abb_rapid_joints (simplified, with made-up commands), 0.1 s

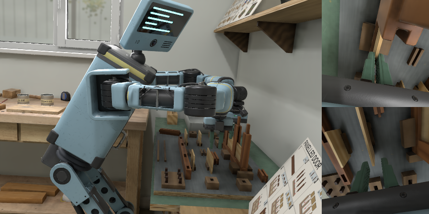R joints 123 37 -96 110 93 -86 -17, 470 -142 134, 0 0 -100, 100 1 0, 24. L joints 124 14 -101 71 -82 82 -33, 589 65 122, 0 0 -100, -100 -1 0, 5. Torso joints 390. Base. Camera 226 -1318 504, 1 98 -18, 100 0 6
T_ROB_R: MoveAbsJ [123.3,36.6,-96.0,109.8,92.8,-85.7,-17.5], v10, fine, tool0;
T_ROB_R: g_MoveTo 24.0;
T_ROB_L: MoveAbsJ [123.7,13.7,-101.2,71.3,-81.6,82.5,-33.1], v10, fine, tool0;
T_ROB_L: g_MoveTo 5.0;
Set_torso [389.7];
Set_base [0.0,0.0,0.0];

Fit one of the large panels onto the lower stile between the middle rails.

T_ROB_L: MoveAbsJ [123.5,13.7,-101.3,71.3,-81.7,82.3,-33.1], v20, fine, tool0;
T_ROB_L: g_MoveTo 24.0;
Set_base [-0.1,-0.1,0.0];
